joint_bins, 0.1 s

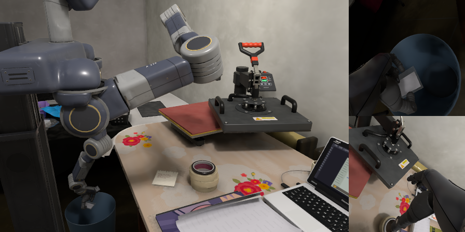R joints 2 113 -74 78 73 -101 72, 490 63 1127, 0 0 -100, 100 0 0, 96, tips 15 -12 123, 21 106 124, 4 106 125, -13 107 122, -28 104 102. L joints 90 4 47 30 53 -32 -125, 6 433 371, -15 -5 -99, -48 -87 12, 33, tips 15 -14 109, 16 -80 109, 6 -45 65, -10 -42 58, -22 -41 52. Torso joints 510. Camera 105 -811 1327, 29 89 -35, 95 -31 0

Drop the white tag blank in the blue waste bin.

128 128 128 128 128 128 128 255 128 128 128 128 128 128 128 128 128 128 128 128 128 128 128 128 128 128 128 128 128 128 46 128 129 129 128 127 128 128 128 128 128 128 128 128 128 128 128
